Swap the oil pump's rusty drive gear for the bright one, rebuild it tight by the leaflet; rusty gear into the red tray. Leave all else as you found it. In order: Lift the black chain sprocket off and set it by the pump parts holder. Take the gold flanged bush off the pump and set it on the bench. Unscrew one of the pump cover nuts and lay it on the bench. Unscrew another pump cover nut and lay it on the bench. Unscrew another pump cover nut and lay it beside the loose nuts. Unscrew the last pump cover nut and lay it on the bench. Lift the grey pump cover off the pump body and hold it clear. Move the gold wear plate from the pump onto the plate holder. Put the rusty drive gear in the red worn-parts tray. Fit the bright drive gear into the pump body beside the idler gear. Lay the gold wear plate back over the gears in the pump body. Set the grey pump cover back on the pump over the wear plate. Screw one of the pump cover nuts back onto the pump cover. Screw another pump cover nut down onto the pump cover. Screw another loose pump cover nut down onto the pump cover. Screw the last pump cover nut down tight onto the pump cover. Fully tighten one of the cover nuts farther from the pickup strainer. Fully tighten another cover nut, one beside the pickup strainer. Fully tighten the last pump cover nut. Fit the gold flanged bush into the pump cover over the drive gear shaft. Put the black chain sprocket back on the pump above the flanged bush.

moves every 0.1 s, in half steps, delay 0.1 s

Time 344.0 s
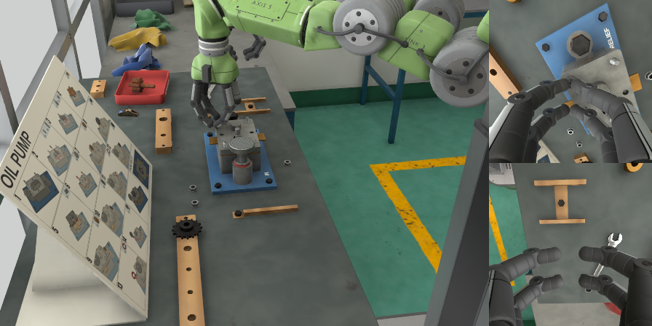C532 R497623569500600500401500487018t518483631i518517630m482517630r482483630e564584537 L485628495500600500595500468000t518506647i518492647m482492647r482507647e552563456

L500502500500516500500t500488494i500518491m500518491r500482491
L495502504500556500500t500480488i500529482m500528483r500471482
L491502506500596500500t500477487i500532480m500531481r500469480
L490502510500616500500
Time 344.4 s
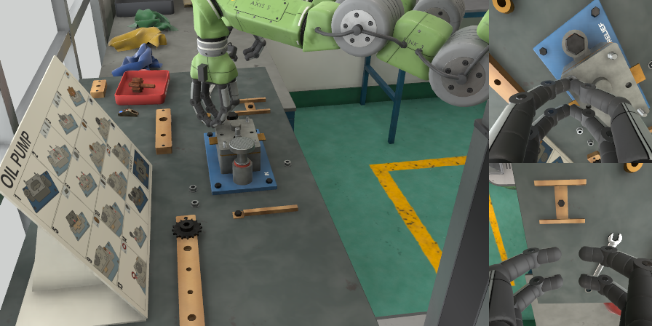C532 R497623569500600500401500487018t518483631i518517630m482517630r482483630e564584537 L484628496500600500583500445000t518506646i518493647m482494646r482504646e552564456

L493502514498620499500
L496502517499622502500
L499502516499622502500
L503502517500620500500
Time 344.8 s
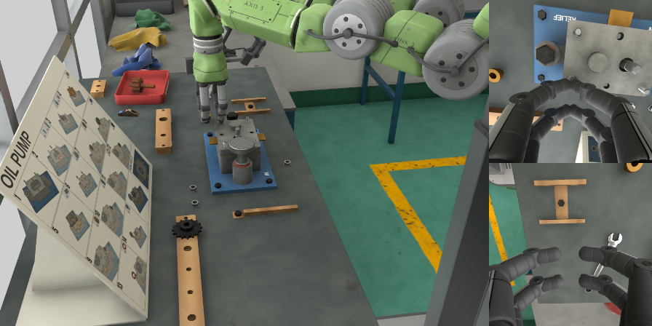C532 R497623569500600500401500487018t518483631i518517630m482517630r482483630e564584537 L482628499500600500500500400000t518506646i518493647m482495646r482504646e549567459

L507502514500620500500
L510502514502620501500
L514502512502612501500
L510502507500570500500t500484491i500524486m500522487r500478487
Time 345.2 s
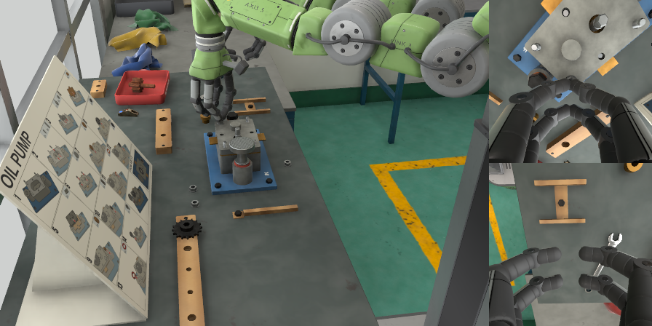C532 R497623569500600500401500487018t518483631i518517630m482517630r482483630e564584537 L483628502500600500432500427000t518506646i518493647m482495646r482504646e549570461

L504500501500516500500t500496497i500509495m500506496r500494496
L497500493502454501500t500505500i500497500m500495501r500506501
L492500487502408501500t501507500i500495500m500494501r500507501
L492498483500386500500t501507501r500506501
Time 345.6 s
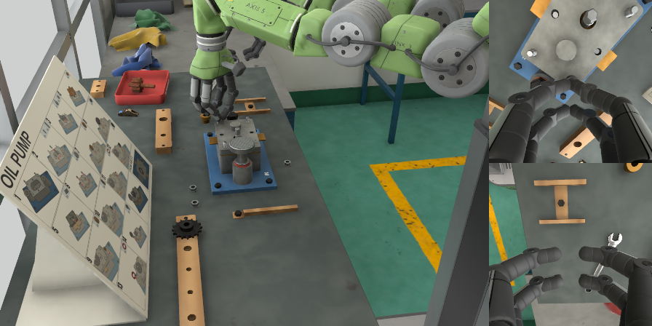C532 R497623569500600500401500487018t518483631i518517630m482517630r482483630e564584537 L483628502500600500435500424000t518507646i518492646m482492646r482507646e549570461

L495498482500382500500t501506501i500495501
L501498481500382500500t500501500i500498500
L506498480500382500500m500499500
L509498480500382500500t500498500i500501500
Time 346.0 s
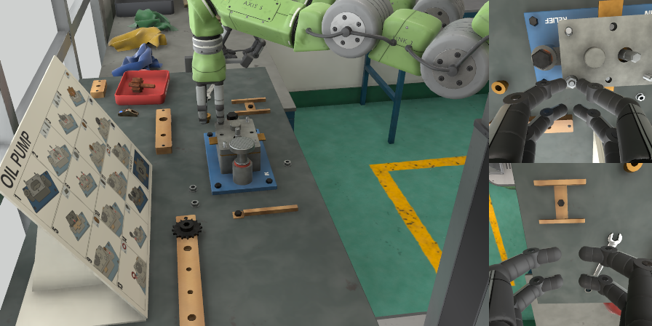C532 R497623569500600500401500487018t518483631i518517630m482517630r482483630e564584537 L482628498500600500526500403010t519513646i518487646m482489647r482512647e549565459

L512498482500382500500t500497500i500503500m500503500r500497500
L516498484500382500500t500495500i500504500m500505500r500494500
L516500487500390500500t500495500i500505500
L512502493500430500500t500495500i500505500m500505500r500494500
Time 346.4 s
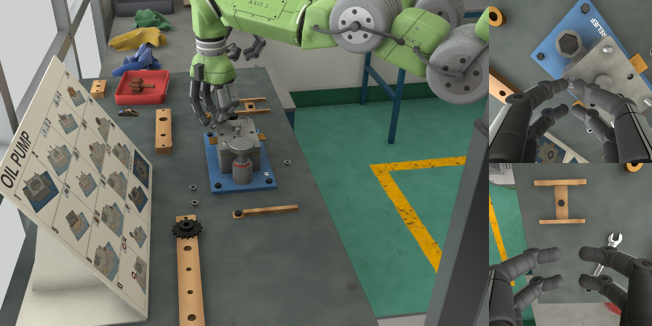C532 R497623569500600500401500487018t518483631i518517630m482517630r482483630e564584537 L485628495500600500590500456002t519509647i518490647m482492647r482508647e552563456

L507500497500474500500t500495500i500505500m500504500
L504502498500496500500t500496499i500506498m500506498r500493497
Lt500488494i500519491m500519490r500480490
Lt500480488i500530482m500530481r500469480
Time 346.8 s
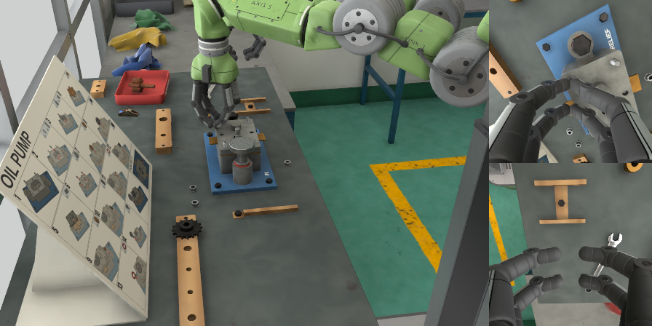C532 R497623569500600500401500487018t518483631i518517630m482517630r482483630e564584537 L485628495500600500594500467000t519506647i518493647m482493647r482506647e552563456

L504502498500504500500t500477486i500532479m500533479r500467478
L501502498500514500500
L496502502500552500500r500468479
L491502506498594499500
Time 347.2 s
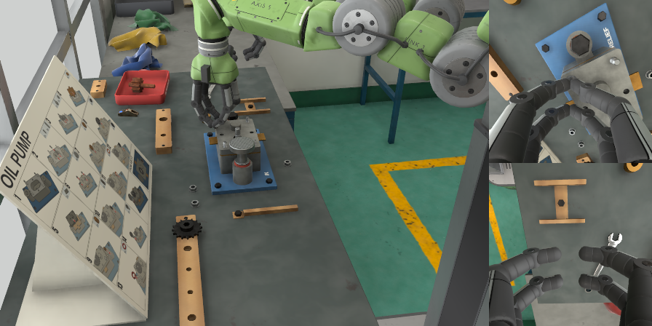C532 R497623569500600500401500487018t518483631i518517630m482517630r482483630e564584537 L484628495500600501588500453000t519506647i518493647m482495646r482504647e552564456

L490502510497616501500
L493502514499622502500
L497502515500620500500
L499502516500620500500
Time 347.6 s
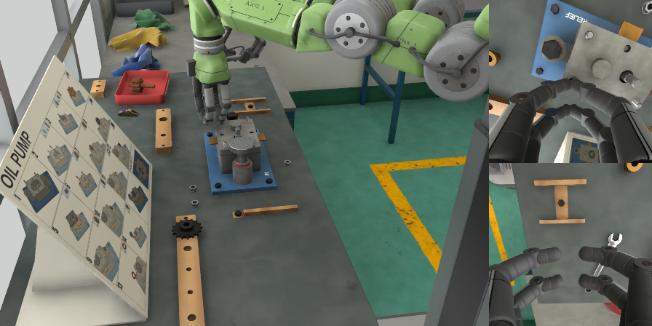C532 R497623569500600500401500487018t518483631i518517630m482517630r482483630e564584537 L482628498500600500522500402000t519506647i518493647m482495646r482504647e549566459

L503502517500620500500
L507502514502620501500
L510502514502620501500
L514502512499612502500t500478487i500532480m500531480
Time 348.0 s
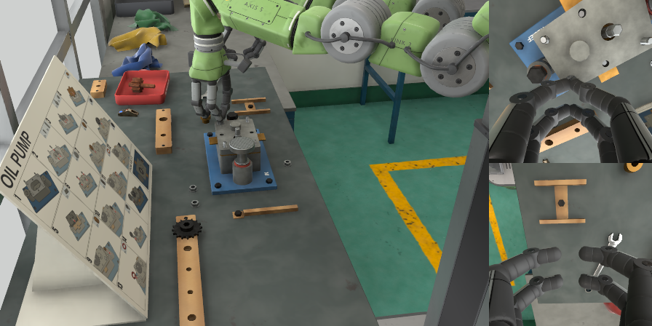C532 R497623569500600500401500487018t518483631i518517630m482517630r482483630e564584537 L483628502500600500449500414000t519506647i518493647m482495646r482504647e548568460

L510502507499570502500t500484491i500524486m500523487r500477486
L503500499502516501500t500496497i500508495m500507496r500494495
L497500493502454501500t500505500i500497500m500495500r500506500
L492500487502408501500t500507500i500495500m500493500r500507500
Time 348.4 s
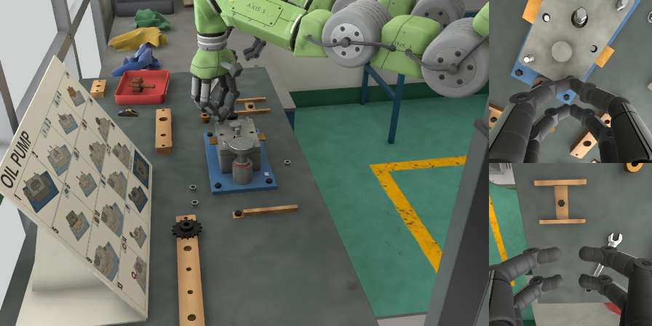C532 R497623569500600500401500487018t518483631i518517630m482517630r482483630e564584537 L484628502500600500428500431000t519506646i518492646m482494646r482506646e549570461

L492500483500386500500t500507501i500494501
L495498482500382500500t500506501
L501498481500382500500t500501500i500497500
L506498480502382501500t500499500i500499500
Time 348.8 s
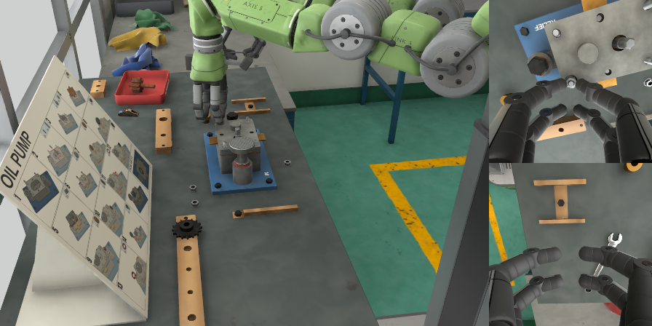C532 R497623569500600500401500487018t518483631i518517630m482517630r482483630e564584537 L482628500500600500494500400010t519514647i518487647m482488646r482512647e548567460

L509498480502382501500i500501500
L512498482500382500500t500497500i500503500m500502500r500497500
L515498486500382500500t500495500i500505500m500504500r500495500
L515500488500390500500t500495500i500506500m500504500
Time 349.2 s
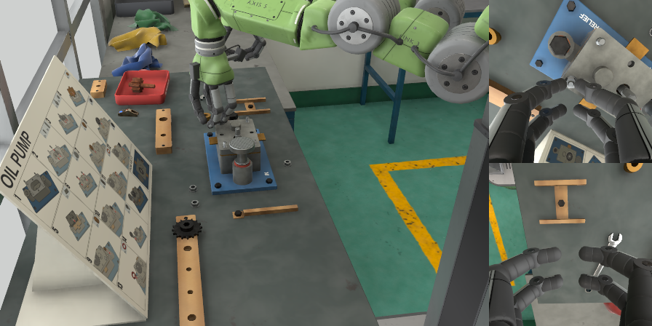C532 R497623569500600500401500487018t518483631i518517630m482517630r482483630e564584537 L484628496500600500579500439005t519510647i518489647m482489646r482510647e551563457

L513500492500428500500t500495500i500506500m500505500r500495500
L508500496500470500500t500497500i500501500m500505500r500496500
L504502498500496500500t500499500i500502499m500502500r500499500
L501504498500516500500t500494497i500510495m500508496r500492496
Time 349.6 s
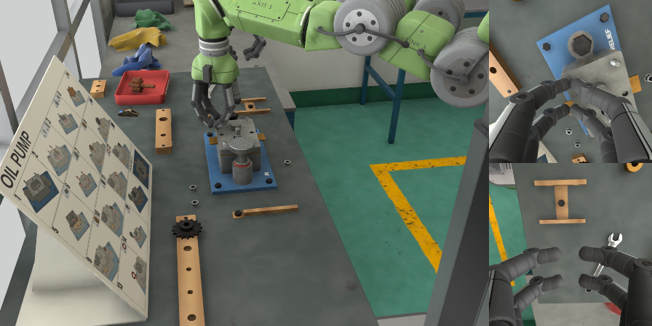C532 R497623569500600500401500487018t518483631i518517630m482517630r482483630e564584537 L485628495499600500595501468000t519507647i518492647m482493647r482507647e552564456

L496502502498556499500
L491502506498596499500t500493497i500511496m500509496r500490496
L490502510500616500500t500493497i500513495m500509496r500490495
L493502514500620500500t500492496i500514494m500511495r500488494
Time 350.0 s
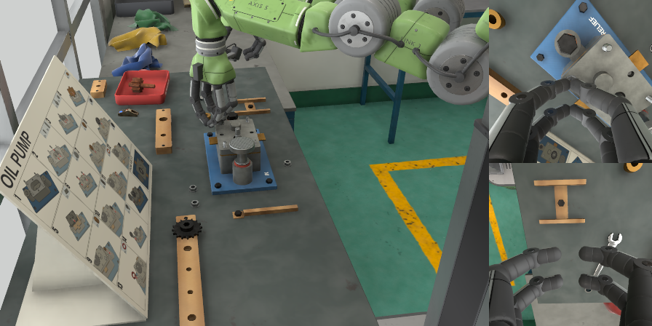C532 R497623569500600500401500487018t518483631i518517630m482517630r482483630e564584537 L483628496500600500570500428000t519506646i518492647m482494646r482505646e551564457

L497502515500622500500t500491496i500515493m500512494r500487494
L499502516500622500500t500490496i500516493m500513494r500486494
L503502517499622502500t500489495i500517492m500515493r500485493
L507502514501620503500t499488494i500518491m500516492r500484492
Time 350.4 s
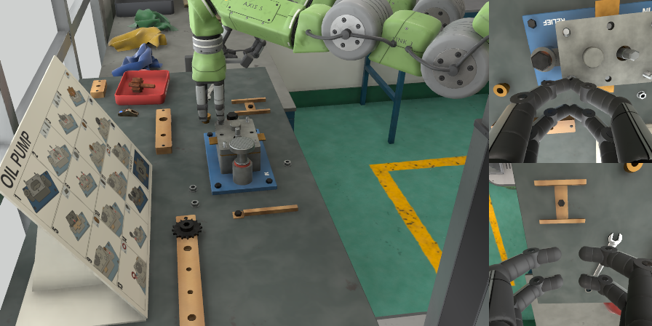C532 R497623569500600500401500487018t518483631i518517630m482517630r482483630e564584537 L482628500501600500490500401000t519506646i518493647m482494646r482505646e548567459

L510504514500620500500t499487494i500520490m500517492r500483491
L512504511500612500500m500517492
L510502507500570500500t500491495i500515492m500512494r500488493
L504502501502518501500t500500498i500504497m500502498r500499498
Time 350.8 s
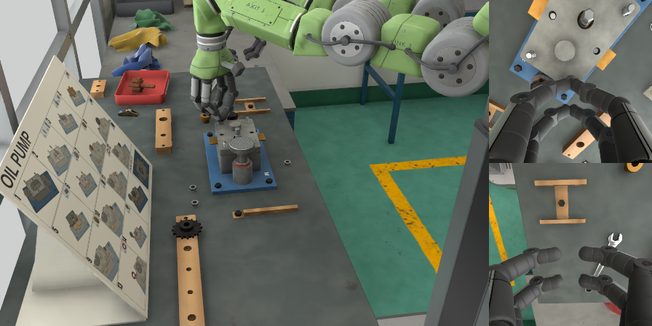C532 R497623569500600500401500487018t518483631i518517630m482517630r482483630e564584537 L484628503500600499420500440000t519506646i518493647m482494646r482505646e549571461

L496500495502456501500t500505500i500496499m500495500r500506500
L492500487502408501500t500506501i500495500m500494501r500507501
L492500483500386500500t500506501i500494500
L496498481500382500500i500497501
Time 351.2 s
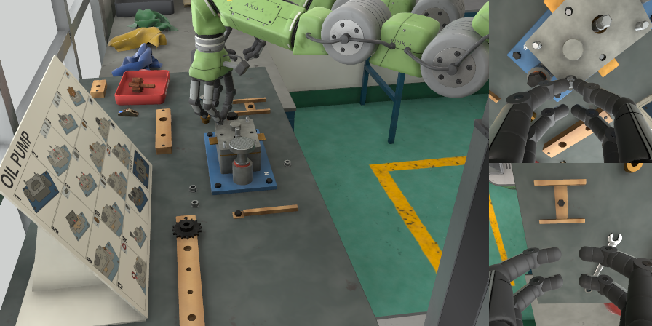C532 R497623569500600500401500487018t518483631i518517630m482517630r482483630e564584537 L483628501500600500462500408006t519511647i518489646m482489646r482511646e548568460

L501496481500380500500
L506498480502380501500
L509498480500382500500t500499500
L512500482500382500500t500498500i500503500m500503500r500497500
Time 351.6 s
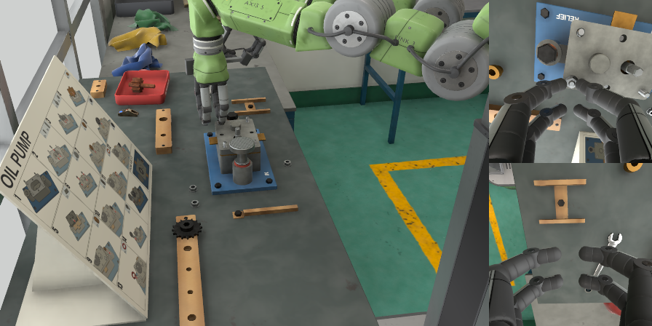C532 R497623569500600500401500487018t518483631i518517630m482517630r482483630e564584537 L483628497500600500546500411009t519513646i518488647m482488647r482512647e550564458

L515498486500382500500t500496500i500506500m500505500r500495500
L516502487500390500500t500496500m500505500r500494500
L511500491500430500500t500496501i500501500m500506500r500494500
Lt500495500
